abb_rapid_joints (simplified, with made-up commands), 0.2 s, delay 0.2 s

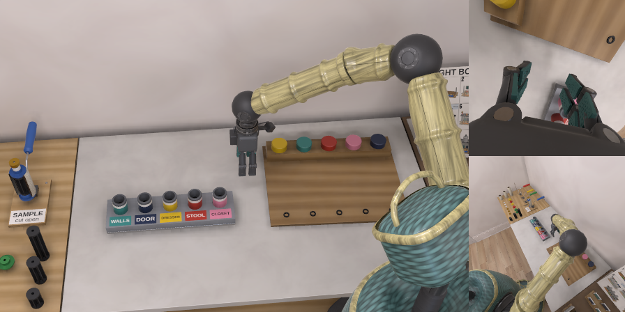R joints 132 18 31 96 -44 -53 -18, 785 -127 113, 0 1 -100, -85 53 0, 66. Torso joints 550. Base. Camera -207 633 1551, 54 -39 -75, -59 -81 0
MoveAbsJ [132.1,18.2,30.8,96.4,-44.0,-53.1,-18.0], v10, fine, tool0;
g_MoveTo 65.6;
Set_torso [550.2];
Set_base [0.0,0.0,0.0];

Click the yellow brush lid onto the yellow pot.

MoveAbsJ [132.2,24.5,27.5,94.0,-45.5,-55.0,-24.5], v300, fine, tool0;
Set_base [0.1,0.0,0.0];
